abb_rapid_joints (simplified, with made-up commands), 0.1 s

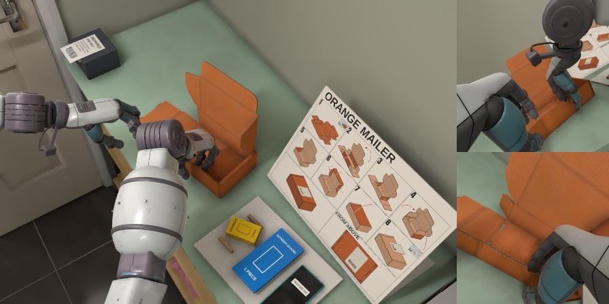R joints 42 28 -43 92 22 -75 42, 726 -133 848, -9 1 -100, 100 -2 -9, 33, tips 21 31 153, 30 85 155, 6 85 155. L joints 37 36 -53 116 6 -56 52, 638 10 934, 32 -20 -93, -89 26 -37, 28, tips 21 -34 153, 30 -82 155, 5 -82 154. Torso joints 563. Base. Camera 259 -704 1932, 42 40 -81, 69 -73 0
T_ROB_R: MoveAbsJ [42.1,27.8,-43.2,92.2,22.1,-75.4,41.7], v10, fine, tool0;
T_ROB_R: g_MoveTo 32.9;
T_ROB_R: Set_thumb [21.2,31.3,152.9];
T_ROB_R: Set_index [30.3,84.5,154.9];
T_ROB_R: Set_middle [6.0,84.7,154.6];
T_ROB_L: MoveAbsJ [37.0,35.6,-53.4,115.9,6.0,-56.0,52.1], v10, fine, tool0;
T_ROB_L: g_MoveTo 27.6;
T_ROB_L: Set_thumb [21.3,-33.9,153.0];
T_ROB_L: Set_index [29.8,-82.2,154.6];
T_ROB_L: Set_middle [5.4,-81.6,154.0];
Set_torso [563.4];
Set_base [0.0,0.0,0.0];

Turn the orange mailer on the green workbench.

T_ROB_R: g_MoveTo 33.1;
T_ROB_R: Set_thumb [21.6,30.8,153.1];
T_ROB_R: Set_index [30.3,84.7,154.9];
T_ROB_R: Set_middle [6.0,84.6,154.7];
T_ROB_L: MoveAbsJ [37.0,35.6,-53.4,115.9,6.1,-56.0,52.1], v10, fine, tool0;
T_ROB_L: g_MoveTo 27.5;
T_ROB_L: Set_thumb [21.3,-33.8,153.1];
T_ROB_L: Set_index [29.8,-82.3,154.6];
T_ROB_L: Set_middle [5.4,-81.3,154.1];
Set_base [-0.1,-0.1,0.0];
